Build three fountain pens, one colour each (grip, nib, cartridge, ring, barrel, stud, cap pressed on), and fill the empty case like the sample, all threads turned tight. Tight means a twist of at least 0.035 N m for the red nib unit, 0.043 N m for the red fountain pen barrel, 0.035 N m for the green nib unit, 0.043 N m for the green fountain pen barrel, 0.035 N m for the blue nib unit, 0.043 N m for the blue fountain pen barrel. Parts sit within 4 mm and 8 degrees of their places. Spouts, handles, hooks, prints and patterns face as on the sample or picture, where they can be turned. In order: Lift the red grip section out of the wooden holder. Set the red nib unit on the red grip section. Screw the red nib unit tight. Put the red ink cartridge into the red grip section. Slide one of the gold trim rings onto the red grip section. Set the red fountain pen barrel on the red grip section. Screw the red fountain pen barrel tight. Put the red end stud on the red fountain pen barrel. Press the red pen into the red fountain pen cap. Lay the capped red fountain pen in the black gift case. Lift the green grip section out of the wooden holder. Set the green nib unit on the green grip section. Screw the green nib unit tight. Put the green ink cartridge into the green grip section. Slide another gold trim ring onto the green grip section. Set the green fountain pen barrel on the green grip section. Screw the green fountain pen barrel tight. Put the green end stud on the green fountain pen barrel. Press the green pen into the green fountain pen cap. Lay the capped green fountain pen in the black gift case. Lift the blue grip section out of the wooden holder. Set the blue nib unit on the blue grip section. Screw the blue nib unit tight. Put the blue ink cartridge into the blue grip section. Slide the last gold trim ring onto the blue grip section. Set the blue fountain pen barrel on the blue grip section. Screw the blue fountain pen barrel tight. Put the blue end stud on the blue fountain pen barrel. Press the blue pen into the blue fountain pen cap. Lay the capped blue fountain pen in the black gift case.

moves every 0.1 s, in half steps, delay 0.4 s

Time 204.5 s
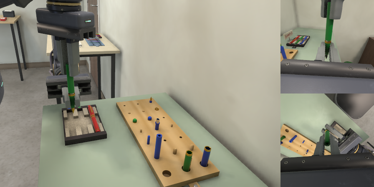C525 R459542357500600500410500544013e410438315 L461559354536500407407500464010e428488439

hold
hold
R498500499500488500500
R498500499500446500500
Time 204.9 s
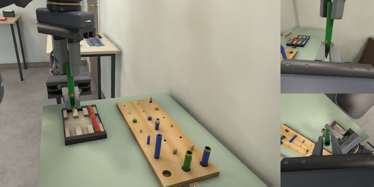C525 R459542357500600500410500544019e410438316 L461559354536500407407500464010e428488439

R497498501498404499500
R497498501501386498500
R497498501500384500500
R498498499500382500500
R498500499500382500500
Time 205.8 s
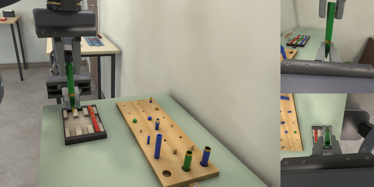C525 R459542357500600500418500443019e412439313 L461559354536500407407500464010e428488439

R497498501500382500500
R497498501500382500500
R497498501500384500500
R497500501501382498500
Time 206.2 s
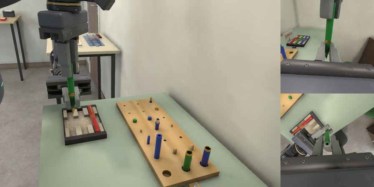C525 R459542357500600500492500400019e413440312 L461559354536500407407500464010e428488439

R497500501501382498500
R497498501500380500500
R498498499500384500500
R498498499500384500500
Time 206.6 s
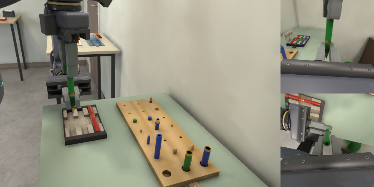C525 R459542357500600500573500431019e414440310 L461559354536500407407500464010e428488439

R497498501500382500500
R497500501500384500500
R497500501501384498500
R497498501501384498500
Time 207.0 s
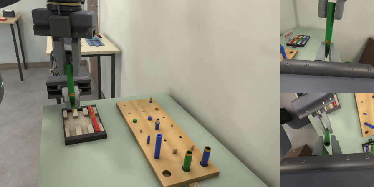C525 R459542357500600500599500513019e415441309 L461559354536500407407500464010e428488439

R498498499500382500500
R498498499500382500500
R497498501501384498500
R497500501501392498500
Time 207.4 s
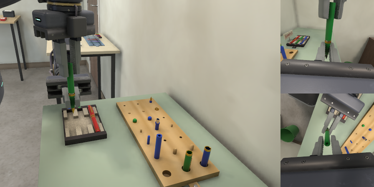C525 R459543357500600500552500586019e416442308 L461559354536500407407500464010e428488439

R497500501500438500500
R497498501500480500500
hold
hold
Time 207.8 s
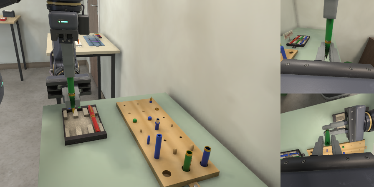C525 R459542357500600500465500594019e416442306 L461559354536500407407500464010e428488439

R497500501500500500495
hold
hold
hold
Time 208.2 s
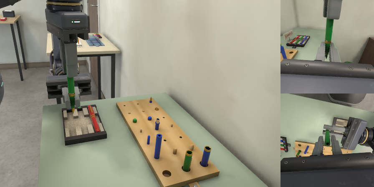C525 R459542357500600500441500581019e417443306 L461559354536500407407500464010e428488439

R497498501500500500495
hold
R497498501500512500500
R498498499500556500500
R498498499500598500496
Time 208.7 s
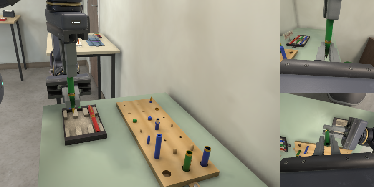C525 R459543357500600500441500580014e417443306 L461559354536500407407500464010e428488439

R497498501500614500500
R497498501498618499500
R497498501500618500500
R498498499500620500500
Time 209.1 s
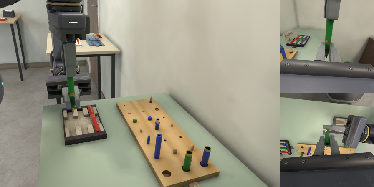C525 R459543357500600500456500590013e417442306 L461559354536500407407500464010e428488439

R498498499500616500500
R497498501500616500500
R497498501500616500500
R497498501500618500500
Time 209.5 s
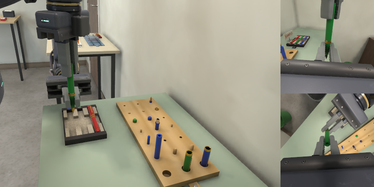C525 R459543357500600500541500591013e415442307 L461559354536500407407500464010e428488439

R497498501500618500500
R497498501500616500500
R497498501500620500500
R498498499500616500500
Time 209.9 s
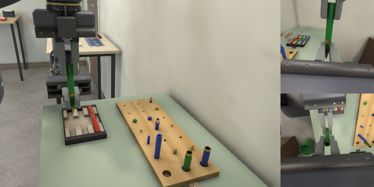C525 R459543357500600500597500526013e415441309 L461559354536500407407500464010e428488439

R498498499500618500500
R498498499500616500500
R497498501500616500500
R497498501500618500500
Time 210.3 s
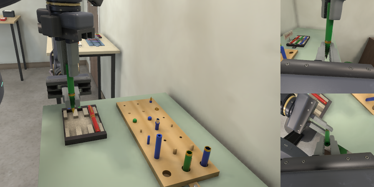C525 R459543357500600500581500441013e414440310 L461559354536500407407500464010e428488439

R497498501500620500500
R497498501500616500500
R498498499500616500500
R498498499500616500500
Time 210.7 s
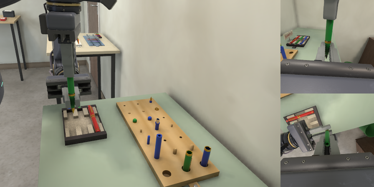C525 R459543357500600500505500400013e413440312 L461559354536500407407500464010e428488439

R497498501500616500500
R497498501500616500500
R497498501500616500500
R497498501500606500500
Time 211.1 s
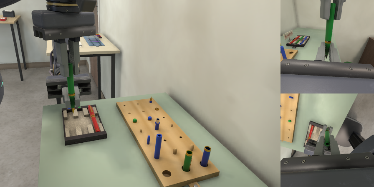C525 R459543357500600500424500435013e412439313 L461559354536500407407500464010e428488439

R497498501500562500500
hold
hold
R498498499500500500510
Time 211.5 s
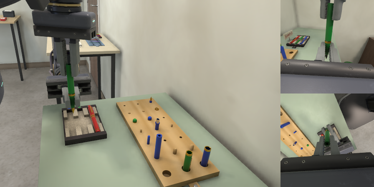C525 R459543357500600500402500518013e411439315 L461559354536500407407500464010e428488439

R498498499500500500506
hold
hold
hold
R497498501498470499500
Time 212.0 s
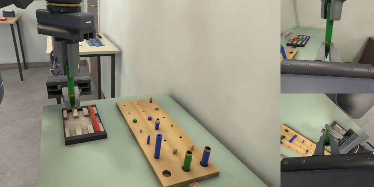C525 R459543357500600500410500544013e411438316 L461559354536500407407500464010e428488439

R497498501500422500500
R497500501500390500500
R497500501500384500500
R497498501500382500500
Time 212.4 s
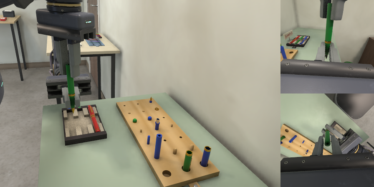C525 R459543357500600500410500544019e411438316 L461559354536500407407500464010e428488439

R498498499500382500500
R498498499500382500500
R497498501500382500500
R497498501500384500500
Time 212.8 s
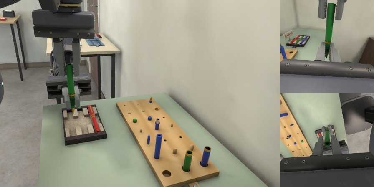C525 R459543357500600500403500474019e412439314 L461559354536500407407500464010e428488439

R497500501500382500500
R497500501500380500500
R497498501500384500500
R498498499500386500500
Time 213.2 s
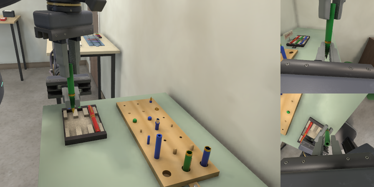C525 R459543357500600500460500408019e413439313 L461559354536500407407500464010e428488439

R498498499500384500500
R497498501500380500500
R497498501500384500500
R497500501500384500500
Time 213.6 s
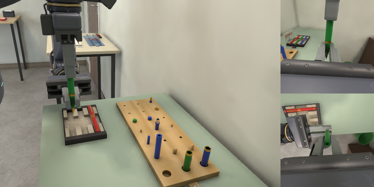C525 R459543357500600500547500412019e414440311 L461559354536500407407500464010e428488439

R497500501500382500500
R498498499500384500500
R498498499501382498500
R497498501501382498500
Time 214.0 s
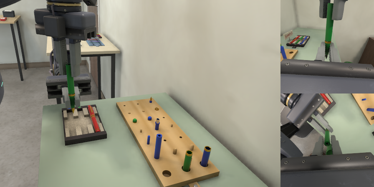C525 R459543357500600500598500481019e414441310 L461559354536500407407500464010e428488439

R497498501500382500500
R497500501500382500500
R497500501500384500500
R498498499500380500500
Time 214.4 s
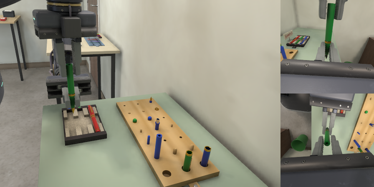C525 R459543357500600500577500564019e415441308 L461559354536500407407500464010e428488439

R498498499500382500500
R497500501500416500500
R497498501500462500500
R497498501
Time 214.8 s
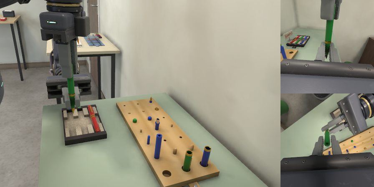C525 R459543357500600500499500600019e416442307 L461559354536500407407500464010e428488439

hold
hold
hold
R497498501500500500495
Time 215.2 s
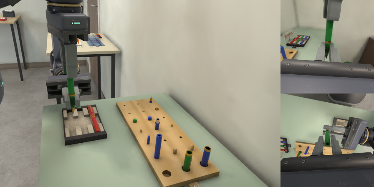C525 R459543357500600500441500581019e417443306 L461559354536500407407500464010e428488439

hold
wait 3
R497498501501500498496
hold
R497500501500500500496
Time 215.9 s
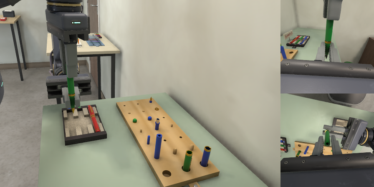C525 R459543357500600500441500580017e417443306 L461559354536500407407500464010e428488439

R498500499500512500505
R498498499500554500500
R497498501500598500500
R497500501500614500500
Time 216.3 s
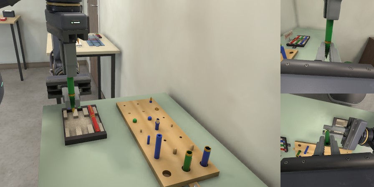C525 R459543357500600500441500580014e417443305 L461559354536500407407501464010e428488439

R497500501500618500500
R498498499498616499500
R498498499498616499500
R497500501500618500500
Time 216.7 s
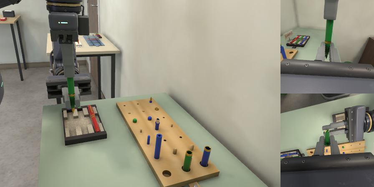C525 R459543357500600500487500599013e416442306 L461559354536500407407500464010e428488439

R497500501500620500500
R497498501500618500500
R498498499500618500500
R498500499500618500500
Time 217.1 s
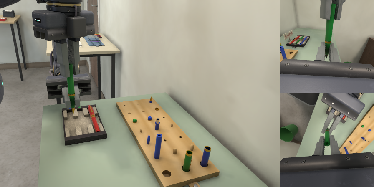C525 R459543357500600500568500573013e415442308 L461559354536500407407500464010e428488439

R497500501500618500500
R497498501499618502500
R497498501499618502500
R498500499500614500500
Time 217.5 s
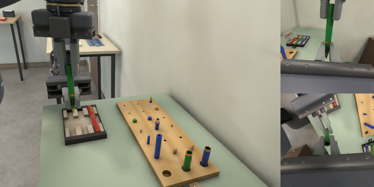C525 R459543357500600501600500492013e414441309 L461559354536500407407500464010e428488439

R497500501500618500500
R497498501500620500500
R497498501500620500500
R497500501500618500500
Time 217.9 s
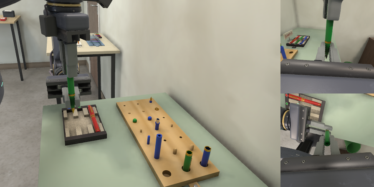C525 R459543357500600500557500418013e414440311 L461559354536500407407500464010e428488439

R498500499500616500500
R498500499500618500500
R497498501500618500500
R497498501500616500500
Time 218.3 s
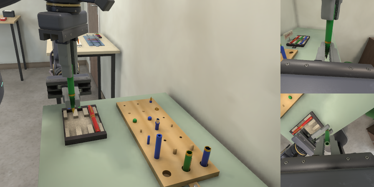C525 R459543357500600500471500404013e413440312 L461559354536500407407500464010e428488439

R497500501500618500500
R497500501500618500500
R497500501500606500500
R498498499500566500500
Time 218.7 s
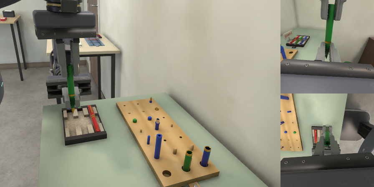C525 R459543357500600500408500462014e412439314 L460559354535500406406500465010e428488439

R498498499500522500500
hold
hold
R497500501500502500513
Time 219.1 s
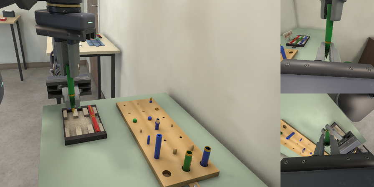C525 R459543357500600500408500540014e411438316 L460559354535500406406500465010e428488439

hold
hold
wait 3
R497496501
R497486501
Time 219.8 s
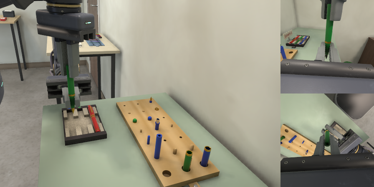C525 R459543357500600500410500544016e411438316 L461559354535500406406500465010e428488439

R497474501
R498456499500496500500
R501444503500488500500
R510452511500470500500
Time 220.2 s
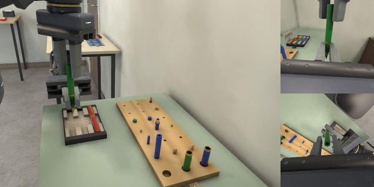C525 R459543357500600500410500544026e411438316 L461559354536500407407500464010e428488439

R523466522500450500500
R543482540500432500500
R558500554500418500500
R563530559501412498500
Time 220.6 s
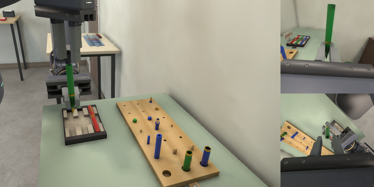C525 R460533358500600500407500537026e407438312 L460559354536500407407500464010e428488439

R556554554501412498500
R550572548501410498500
R544584543501408498500
R542584538501412498500
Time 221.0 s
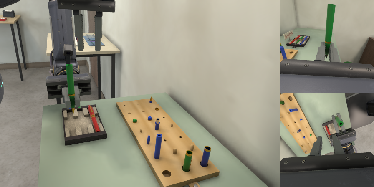C525 R471531367499600500401499484026e414439319 L461559354536500407407500464010e428488439

R542584538501412498500
R541586540501410498500
R539586539500412500500
R542588538500414500500e572578526
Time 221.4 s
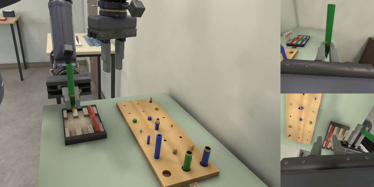C525 R482548377500600500434500425026e430446331 L461559354536500407407500464010e428488439

R537586533501422498500e566580520
R525586525501438498500
R515580516501460498500
R505568507501480498500
